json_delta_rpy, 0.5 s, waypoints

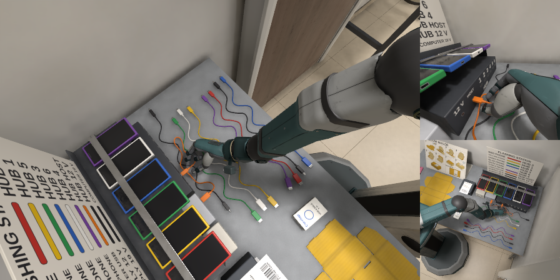R 483 510 40, -3 74 -67, 100 4 0, 6, tips 15 31 125, 15 62 126, 6 44 75. Base. Camera 319 520 719, 27 -15 -95, -61 -79 -5

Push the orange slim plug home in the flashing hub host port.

{"arm": {"position": {"x": 0.8, "y": 2.0, "z": -5.2}, "rotation": {"roll": 0.1, "pitch": 0.0, "yaw": 0.0}, "grip": 0.05, "thumb": {"thumb_x": 0.0, "thumb_y": 3.0, "thumb_z": -1.0}, "index": {"index_x": 0.0, "index_y": -2.0, "index_z": -1.0}, "middle": {"middle_x": -0.2, "middle_y": 0.0, "middle_z": 0.2}}}
